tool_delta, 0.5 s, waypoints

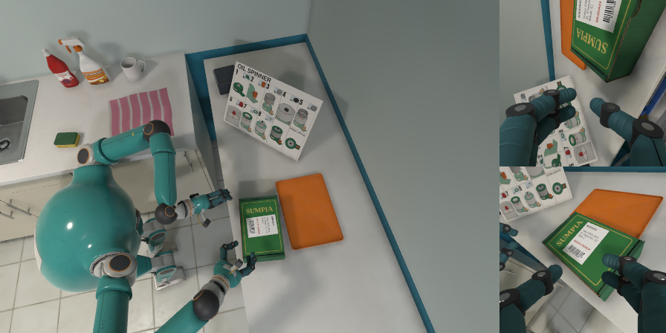R -66 980 193, 37 61 70, 75 25 -61, 46, tips 0 -33 146, 12 31 147, -12 30 147. L -134 1003 392, 73 53 42, -53 84 -13, 15, tips 0 17 145, 12 -16 146, -12 -16 146. Base. Camera 1164, -4 89 46, 100 4 0

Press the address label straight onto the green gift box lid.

R495508470497506497499t500501500i500500500m500500500 L500500500500500500501t500500500i500500500m500500500 B500500500
